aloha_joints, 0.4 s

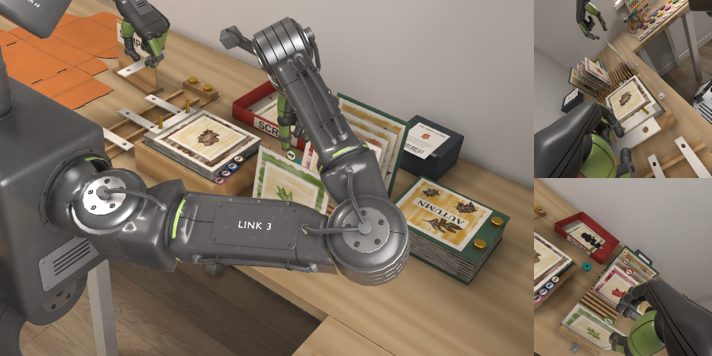R joints 113 70 -78 127 89 -94 58, 389 -261 1021, -7 1 -100, 100 -1 -7, 30, tips 15 25 124, 24 69 125, 7 70 125, -10 40 66, -21 40 60. L joints 109 49 -99 92 131 -71 -52, 470 160 963, 0 -1 -100, 1 100 -1, 9, tips 18 -30 107, 18 -62 108, 7 -45 63, -10 -43 56, -22 -42 51. Torso joints 301. Base. Camera -382 -716 1632, 66 43 -62, 59 -80 7
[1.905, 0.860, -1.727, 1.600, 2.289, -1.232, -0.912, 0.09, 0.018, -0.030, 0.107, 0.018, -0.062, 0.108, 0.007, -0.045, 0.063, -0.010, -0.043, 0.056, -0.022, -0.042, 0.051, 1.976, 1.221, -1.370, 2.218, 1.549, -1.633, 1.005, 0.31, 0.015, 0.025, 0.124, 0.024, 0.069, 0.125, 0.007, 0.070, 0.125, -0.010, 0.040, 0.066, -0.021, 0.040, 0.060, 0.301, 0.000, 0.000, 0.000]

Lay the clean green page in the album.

[1.905, 0.860, -1.727, 1.600, 2.289, -1.232, -0.912, 0.00, 0.019, -0.036, 0.104, 0.019, -0.055, 0.105, 0.007, -0.045, 0.063, -0.010, -0.042, 0.056, -0.021, -0.042, 0.051, 1.976, 1.221, -1.370, 2.217, 1.549, -1.634, 1.005, 0.31, 0.015, 0.025, 0.124, 0.024, 0.070, 0.125, 0.007, 0.070, 0.125, -0.010, 0.040, 0.066, -0.021, 0.040, 0.060, 0.301, -0.001, 0.000, 0.000]
